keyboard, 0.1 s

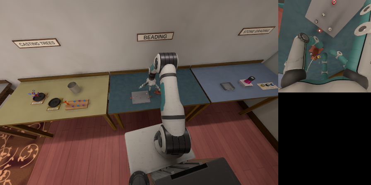R 124 869 687, 0 100 0, 19 0 98, 25, tips 0 -20 133, 112 -37 130, 12 16 132, -12 17 132, -112 -37 129. Camera 1799, 0 81 58, 100 0 0

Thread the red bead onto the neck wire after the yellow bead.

> a17 f10 s9
